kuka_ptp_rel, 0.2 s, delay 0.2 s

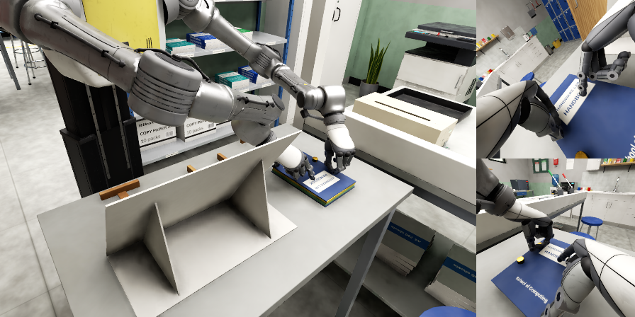R joints 78 12 -95 83 -152 49 -50, 566 208 38, -1 53 -85, 100 -2 -3, 71, tips 9 -9 133, 16 109 135, 7 47 81, -11 43 72. L joints 29 49 -39 97 56 -50 0, 661 281 29, 3 -3 -100, -78 62 -4, 0, tips 19 -44 121, 20 -54 120, 7 -48 68, -11 -47 60. Torso joints 827. Base. Camera 832 -529 565, -46 70 -55, 82 57 4

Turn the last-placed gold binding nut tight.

R: GRIP(55.8)
L: PTP_REL {A1 -0.02, A2 0.02, A3 0.01, A4 0.05, A5 -0.02, A6 0.00, A7 0.03}
L: GRIP(16.7)
L: SET_thumb({thumb_x -3.0, thumb_y 20.3, thumb_z 4.5})
L: SET_index({index_x -1.9, index_y -19.4, index_z 5.3})
L: SET_middle({middle_x 0.0, middle_y -0.5, middle_z 4.2})
L: SET_ring({ring_x 0.0, ring_y 2.1, ring_z 4.4})
